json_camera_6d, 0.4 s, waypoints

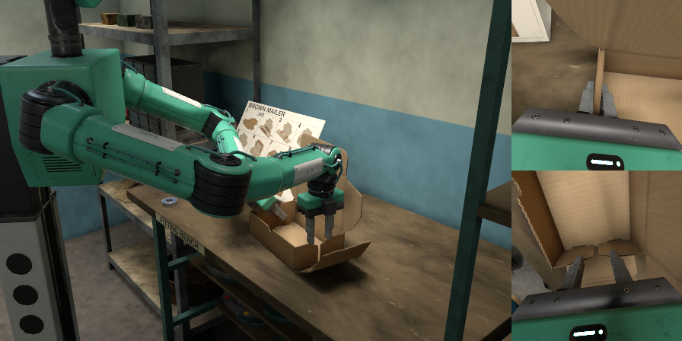R 162 168 1234, 2 94 34, 88 -17 44, 44. L 75 131 1450, 58 57 58, 44 37 -82, 10. Base. Camera 669, -1 -94 -35
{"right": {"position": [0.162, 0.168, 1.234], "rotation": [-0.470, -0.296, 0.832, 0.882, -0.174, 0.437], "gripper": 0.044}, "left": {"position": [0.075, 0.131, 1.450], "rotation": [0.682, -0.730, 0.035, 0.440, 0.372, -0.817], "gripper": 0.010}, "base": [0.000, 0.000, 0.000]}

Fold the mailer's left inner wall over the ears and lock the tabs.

{"right": {"position": [0.162, 0.174, 1.235], "rotation": [-0.468, -0.296, 0.833, 0.884, -0.169, 0.436], "gripper": 0.044}, "left": {"position": [0.074, 0.142, 1.461], "rotation": [0.715, -0.699, -0.022, 0.442, 0.476, -0.760], "gripper": 0.008}, "base": [0.000, 0.000, 0.000]}
